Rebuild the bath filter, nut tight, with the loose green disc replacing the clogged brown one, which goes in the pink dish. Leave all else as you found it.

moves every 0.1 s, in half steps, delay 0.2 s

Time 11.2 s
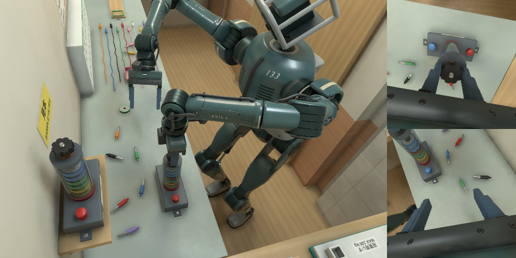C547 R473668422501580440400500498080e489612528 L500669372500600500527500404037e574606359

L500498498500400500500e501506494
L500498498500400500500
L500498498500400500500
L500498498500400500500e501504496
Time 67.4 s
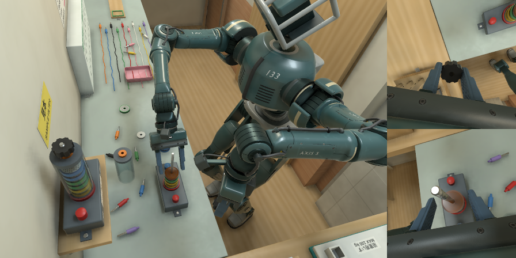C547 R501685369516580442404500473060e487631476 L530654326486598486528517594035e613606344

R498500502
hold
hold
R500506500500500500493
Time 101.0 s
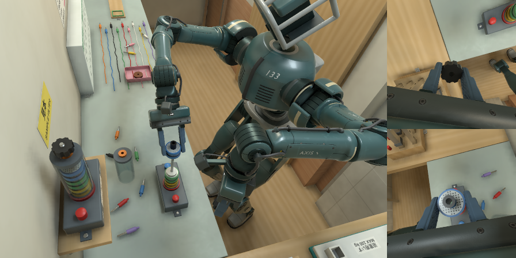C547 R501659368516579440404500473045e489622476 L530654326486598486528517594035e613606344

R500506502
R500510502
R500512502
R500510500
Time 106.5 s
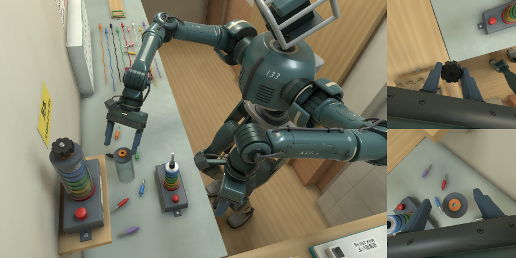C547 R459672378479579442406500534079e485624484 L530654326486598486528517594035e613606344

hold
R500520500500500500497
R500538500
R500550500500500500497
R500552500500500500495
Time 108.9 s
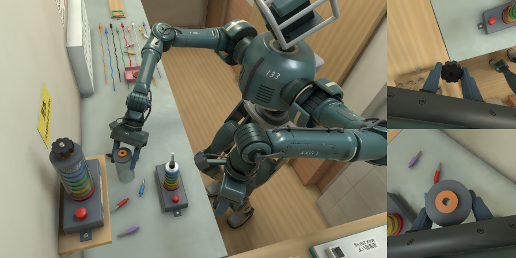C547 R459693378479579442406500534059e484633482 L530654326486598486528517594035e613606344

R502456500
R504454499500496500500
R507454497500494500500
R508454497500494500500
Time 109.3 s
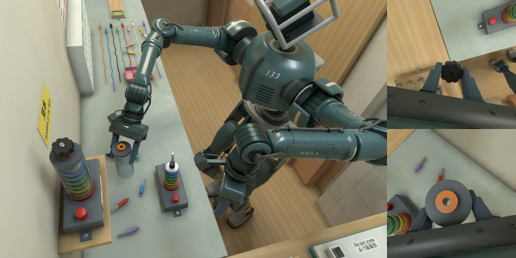C547 R459683378479579442406500533059e484629483 L530654326486598486528517594035e613606344

R512456498498492500500
R515458496500490500500
R519456495500488500500e506480499
R523454493500484500500
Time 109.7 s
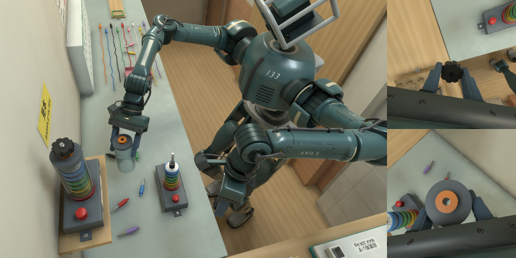C547 R461674377483579441404500528059e485626484 L530654326486598486528517594035e613606344

R525456495500482500500
R525456493500482500500
R527456494500480500500
R529456492500480500500
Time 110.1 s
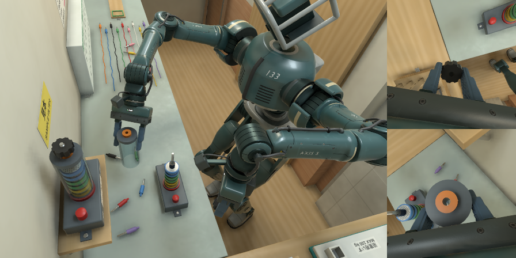C547 R466664376490579440401500516059e486623484 L530654326486598486528517594035e613606344

R529456494500480500500
R529456494500480500500
R529456494500480500500
R529456492500480500500
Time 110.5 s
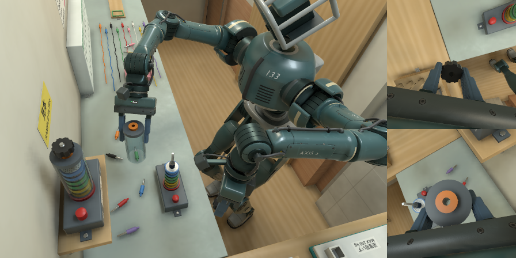C547 R472655375499579439400500501059e487621482 L530654326486598486528517594035e613606344

R529454494500480500500
R529456494500480500500
R529456494498480500500
R527460494500480500500
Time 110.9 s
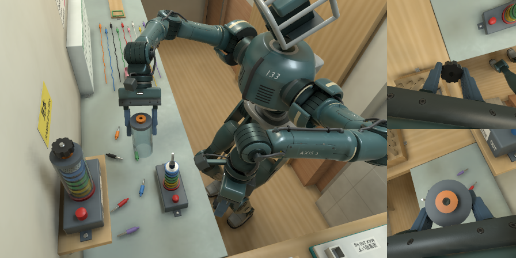C547 R479645373508579440401500486059e489619479 L530654326486598486528517594035e613606344

R521466497500484500500
R514480498
R504494499500498500500
R500498500
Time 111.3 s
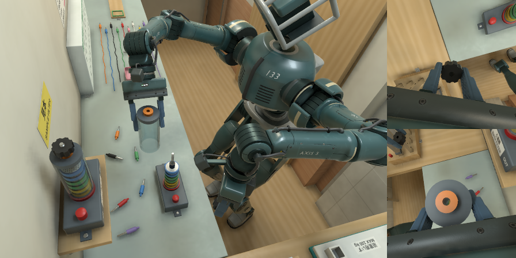C547 R484637372516579441404500473059e491617475 L530654326486598486528517594035e613606344

hold
R504500501
R521500495
R540498490
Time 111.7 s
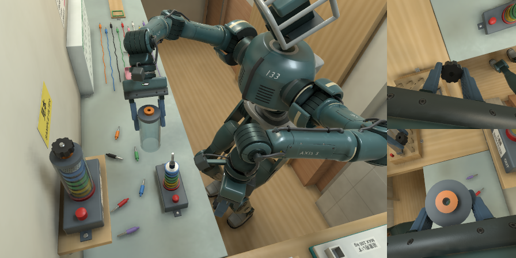C547 R485637372516579441404500473059e492616475 L530654326486598486528517594035e613606344

R557498486
R561502484
R553514485
R542528490
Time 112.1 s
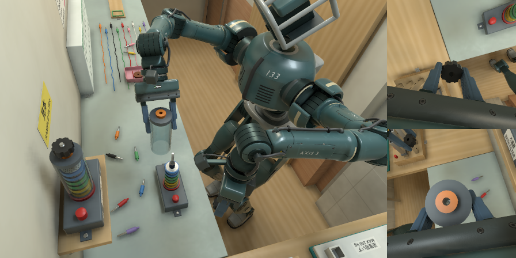C547 R494637370516579441404499473059e492615475 L530654326486598486528517594035e613606344

R523538495
R506542499
R500544500
R500544500e491512507
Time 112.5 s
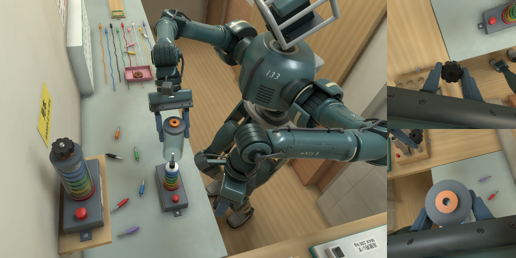C547 R501643368516579441404499473059e492616474 L530654326486598486528517594035e613606344

R500544500
R500544502
R498544502
R500542500
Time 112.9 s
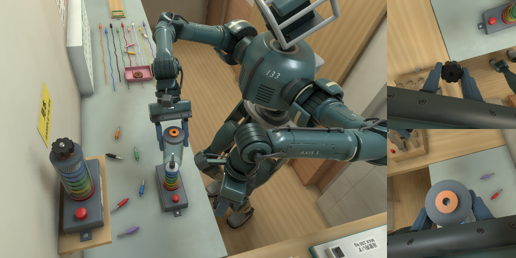C547 R501653368516579441404500473059e490619475 L530654326486598486528517594035e613606343

R500542500
R502542500
R500542500
R500536500
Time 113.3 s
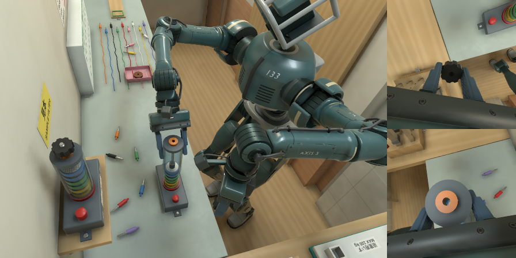C547 R501663368516579441404500473059e489623476 L530654326486598486528517594035e613606343

R500522502
hold
hold
hold
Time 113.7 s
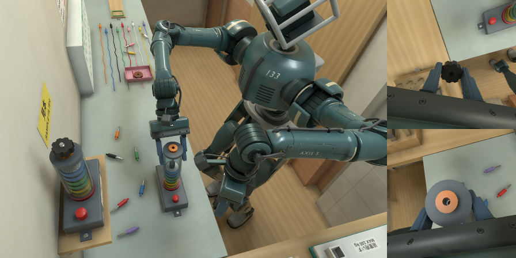C547 R501669368516579441404500473059e488627476 L530654326486598486528517594035e613606343

R500502498
R500508498
R500510500
R500508500
hold
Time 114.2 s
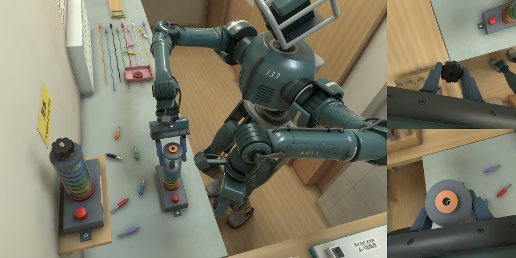C547 R501670368516579441404500473059e487627476 L530654326486598486528517594035e613606343

R500502500
hold
hold
R500508500
R500518500
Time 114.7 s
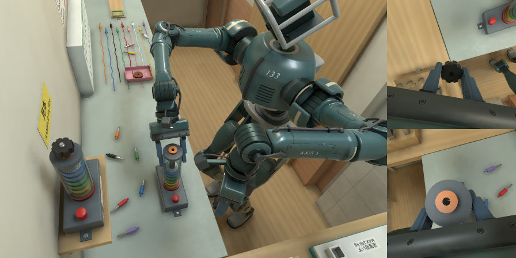C547 R501671368516579441404500473059e487628475 L530654326486598486528517594035e613606343

R500524500
R500526502
R500528502
R500530500
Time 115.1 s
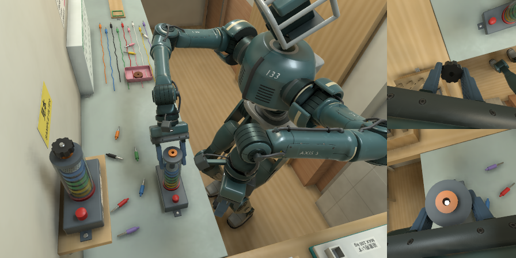C547 R501675367516579441404500473059e487629475 L530654326486598486528517594035e613606343

R500526500
R500518500
hold
R500502500
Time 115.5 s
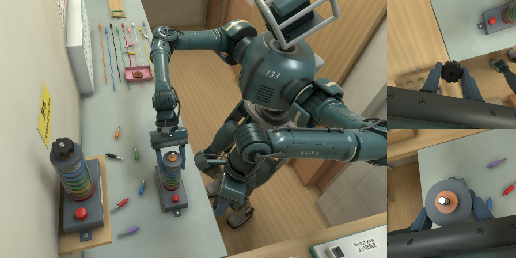C547 R501681368516579441404500473059e487632475 L530654326486598486528517594035e613606343

hold
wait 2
R500498500500500500517
R500498500500500500521
hold
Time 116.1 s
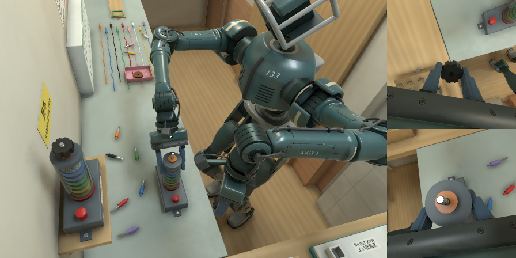C547 R501682368516579441404500473059e486633475 L530654326486598486528517594035e613606343

hold
hold
R499498504 L498500502
R495486518 L490500517502502500500
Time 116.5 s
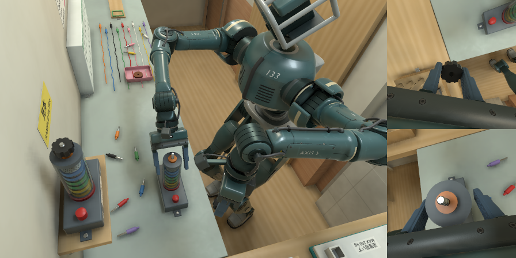C547 R501682367516579441404500473080e486633475 L530654326486598486528517594035e613606343

R491474535 L477500533502504498500
R484460556e486468557 L464502551503506494500
R475452573500502500500e483468574 L456502566505508493500
R468456582500506500500e482480584 L449502574507510493500
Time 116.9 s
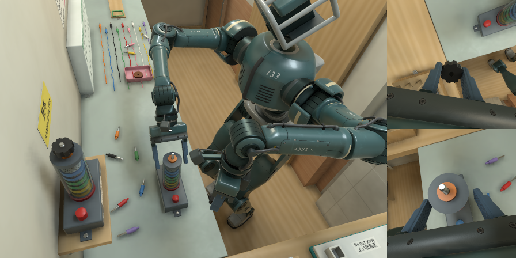C547 R500678373516579441404500473080e485631479 L527654331487598488530516594035e610605344

R461466587500508500500e485486589 L446502579507512493500
R453480590502512500500e491488592 L446504579505510493500
R449488592502516498500e497494592 L446502579505510493500
R447490589500516498500e501500591 L446502579507512493500
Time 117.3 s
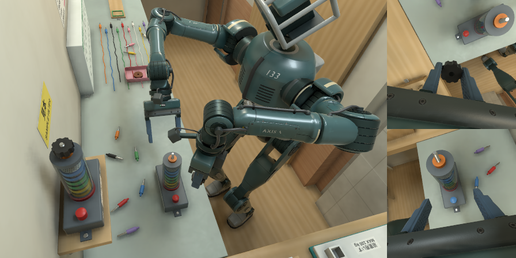C547 R492669391513579440402499478080e482626497 L516655347492599493538510592035e598602348

R447490589500516500500 L446504579507512493500
R450492584502514500500 L452508570505510493500
R455492576502514500500 L459516559505508495500
R465494560502512500500 L475526537505504497500
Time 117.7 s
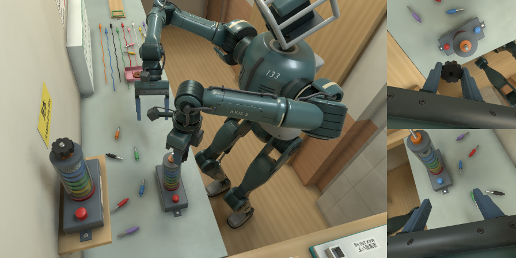C547 R480667411506579439400500490080e482625517 L504656365497600498546503589035e583602356

R476496541502508500500 L490530515e485506508
R487498520 L497520504
L500506500
hold
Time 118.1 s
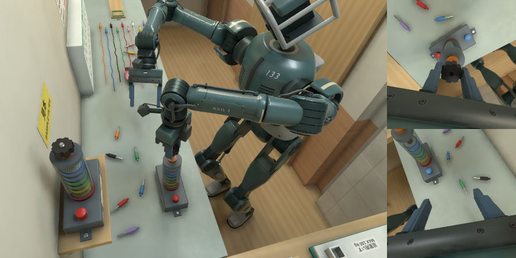C547 R473666422501580440400500498080e484627530 L500661371500600500548500588035e574604360

hold
hold
hold
R500500500 L502506502
L502512502
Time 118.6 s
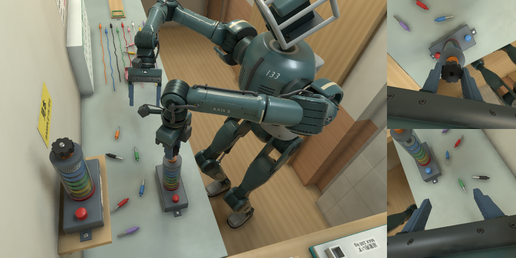C547 R473666423501580440400500498080e484627530 L500662371500600500548500588035e575604360

L502514500
L500512500
hold
L500502500
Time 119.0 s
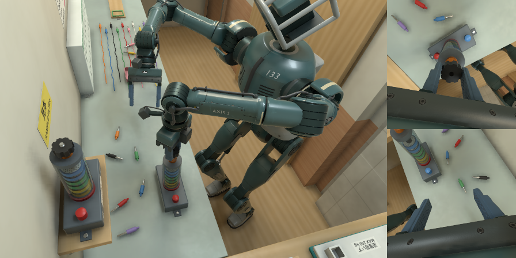C547 R473666423501580440400500498080e484627530 L500664372500600500548500588035e575605360

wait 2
L500506500
L500514500
L500518500
L500516500
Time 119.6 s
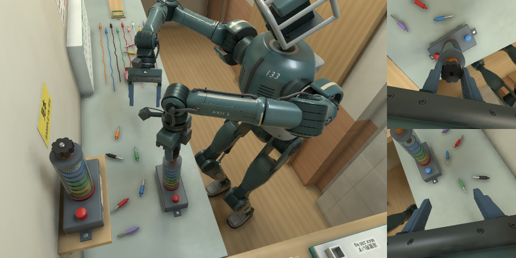C547 R473666423501580440400500498080e484627530 L500665372500600500548500588035e575605360

L500510500
hold
hold
L500504500500548500500
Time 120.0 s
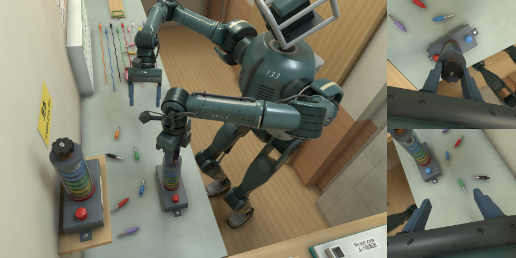C547 R473666423501580440400500498080e484627530 L500668372500600500548500588035e574606359

L500504500498594500500e497514492
L500504500498610500500
L500504500500610500500
L500504500500610498500e497516492
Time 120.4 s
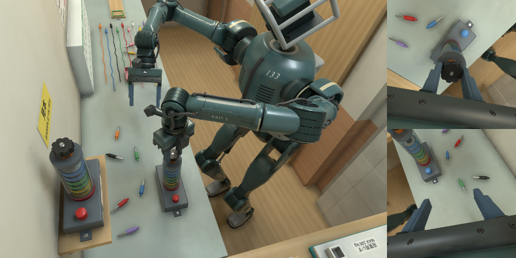C547 R473666423501580440400500498080e484627530 L500668372500600500581500559035e574608358

L500504500498612498500
L500504500500612500500
L500504500500612498500e499516494
L502504500500612498500
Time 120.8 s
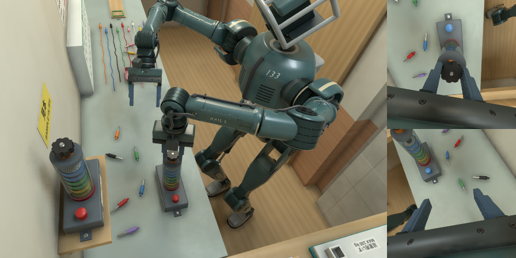C547 R473666423501580440400500498080e484627530 L500668372500600499598500481035e574612356

L502504500500612498500
L502504500500612498500e499514494
L502504500500612498500
L502504498500612498500
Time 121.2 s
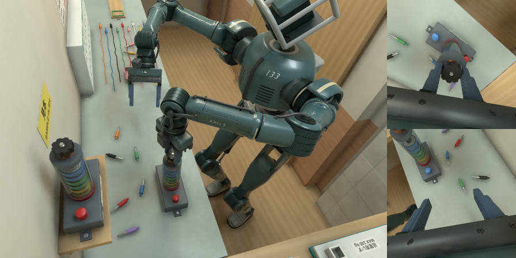C547 R473666423501580440400500498080e484627530 L500668372499600500553500415035e573615354

L502504498500612498500e499512496
L502504498498614498500
L502504498498612500500
L502504498500610500500e499512496
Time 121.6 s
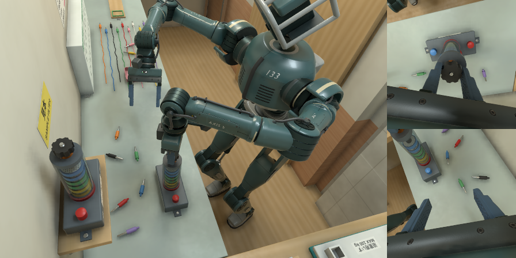C547 R473666423501580440400500498080e484627530 L500668372499600500473500404035e573618353

L502504498498612498500
L502504498498614498500
L502504498498614498500e498510498
L502504498500612500500
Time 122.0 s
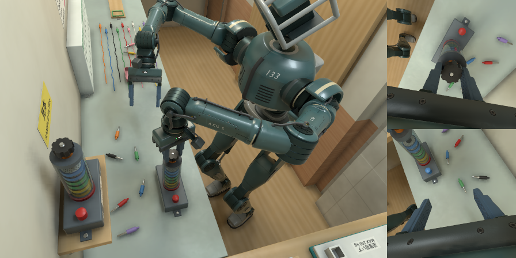C547 R473666423501580440400500498080e484627530 L500668372500600500411500455035e573621352

L502504498500610500500
L502504498500612498500e498508498
L500504498500612498500
L500504498498612500500
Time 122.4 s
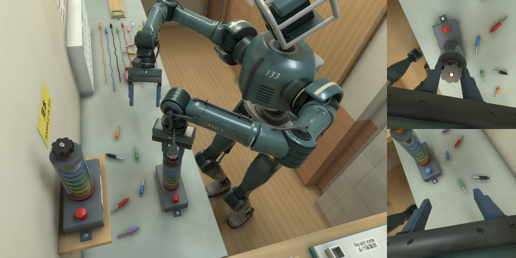C547 R473666423501580440400500498080e484627530 L500668372499600500406499534035e572623352

L502504498498610500500e498508498
L502504498500612498500
L502504498500604498500
L502504498500566498500
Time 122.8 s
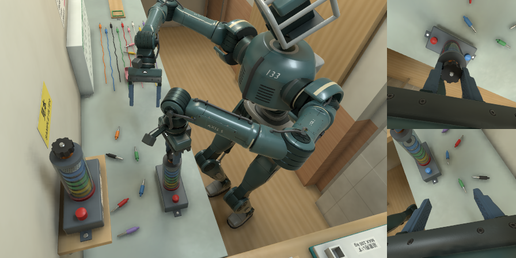C547 R473666423501580440400500498080e484627530 L500668372499600500462500592035e572625351

R500500500 L500502498500524498500
hold
hold
L500502498498500498510
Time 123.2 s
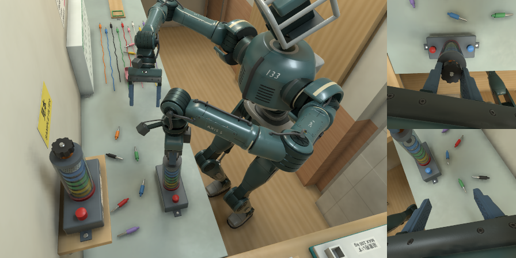C547 R473666423501580440400500498080e484627530 L500668372499600500500500600035e571626351

L500502500498494498500
L500500502500456500500e502490502
L500498502500414502500
L500498500500396500500
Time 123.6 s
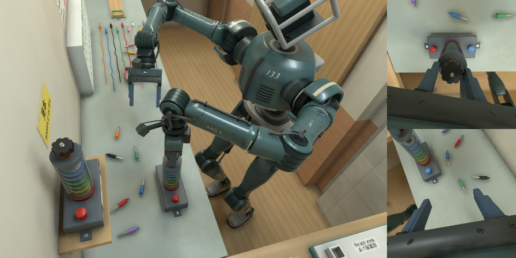C547 R473666423501580440400500498080e484627530 L500668372500600500494500600045e571626351

L500500500500392500500e502490502
L500500500500392500500
L500498500500390502500
L500500500500390500500e504488503
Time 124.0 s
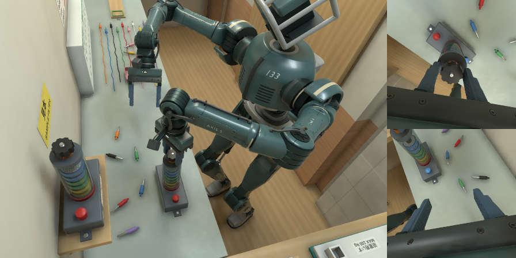C547 R473666423501580440400500498080e484627530 L500668372500600500427500568045e572624352

L500500500500390500500
L500500500500392500500
L500500500500392500500e502490502
L500500500500392502500
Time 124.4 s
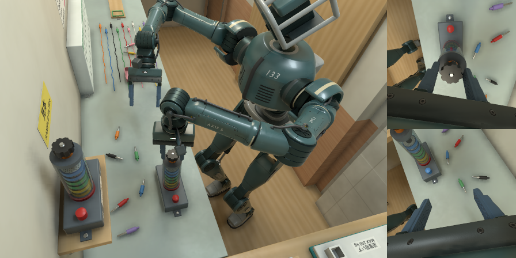C547 R473666423501580440400500498080e484627530 L500668372500600500400500492045e572622352

L500500502500390502500
L500500500500390500500e501484506
L500500500500390500500
L500498500500390500500
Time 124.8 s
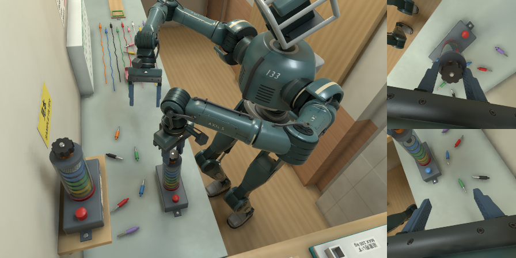C547 R473666423501580440400500498080e484627530 L500668372500600500437500422045e573621352

L500500500500392500500e501488504
L500500500500390500500
L500500500500390502500
L500500500500390502500e503486505
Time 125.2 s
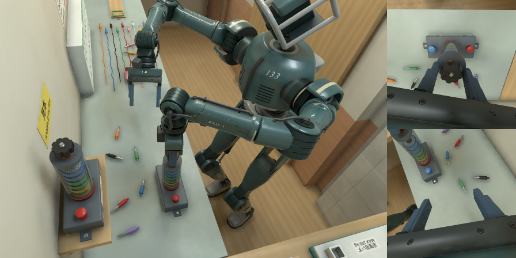C547 R473666423501580440400500498080e484627530 L500668372500600500514500401045e573617354

L500500500502390502500
L500500500500392500500e503484508
L500500500500390500500
L500498500500392500500
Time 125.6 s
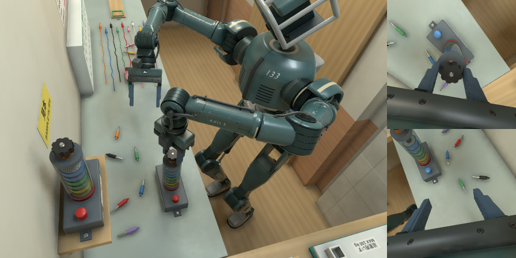C547 R473666423501580440400500498080e484627530 L500668372500600500582500442045e573615354

L500498500500392500500e503482508
L500500500500390502500
L500500502500390502500
L500500500502392500500e503482510
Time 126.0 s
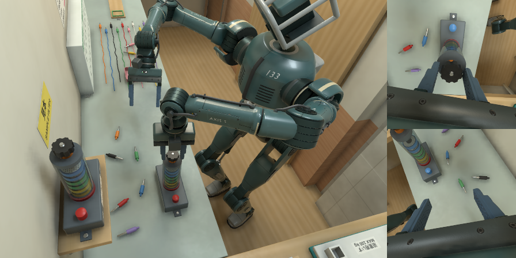C547 R473666423501580440400500498080e484627530 L500668372500600500598500520045e574611356

L498500500500398500500
L500500500500436500500
L500500500500478500500
L500500500500496500500
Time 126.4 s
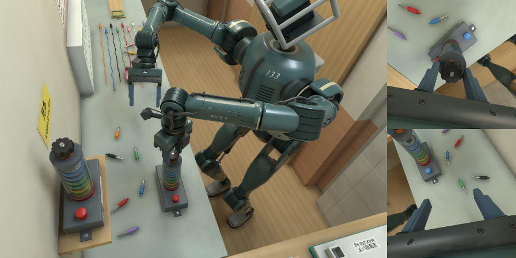C547 R473666423501580440400500498080e484627530 L500668372500600500558500582045e574607359

L500500500500500500460
L500500500500500500460
L500500500500500500460
hold
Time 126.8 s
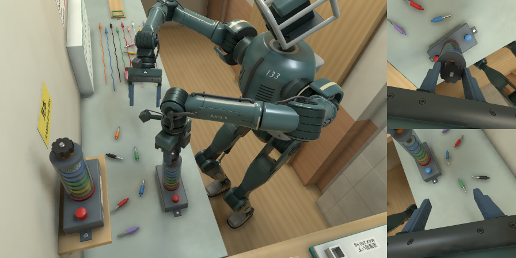C547 R473666423501580440400500498080e484627530 L500668372500600500554500584037e574607359

L500500500500508500500
L500500500500548500500
L500500500500588500500e501512492
L500500500500606500500
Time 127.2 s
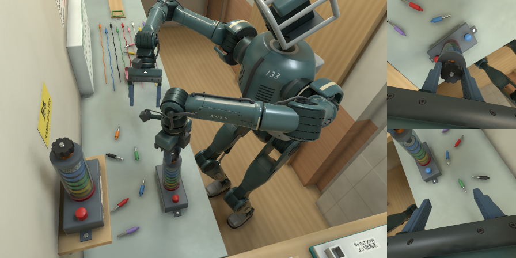C547 R473666423501580440400500498080e484627530 L500668372500600500559500580037e574607359

L500500500500612500500
L500500500500612500500e499514492
L500500500500612500500
L500500500500612500500
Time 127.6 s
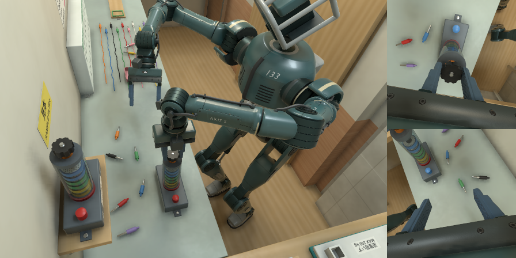C547 R473666423501580440400500498080e484627530 L500668372500600500599500514037e574611356

L500500500500612500500e497514493
L500502500500612500500
L500502500500610500500
L500502500500612498500e496512497
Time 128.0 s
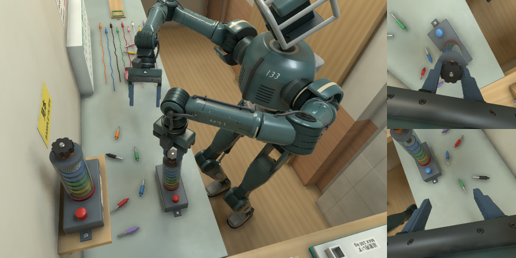C547 R473666423501580440400500498080e484627530 L500668372500600500577500436037e574614355

L500502500498612500500
L500502500498610500500
L500502500498610498500e498510498
L500502500498612498500
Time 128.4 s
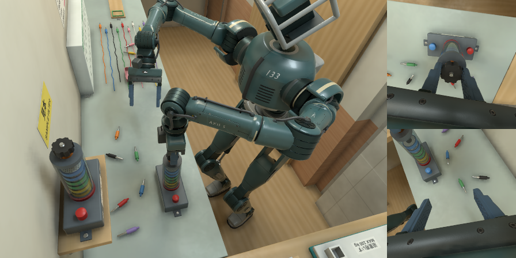C547 R473666423501580440400500498080e484627530 L500668372499600500505500400037e573617353

L500502500498612498500
L500502500500612500500e498510498
L500502500500612500500
L500502500498612500500
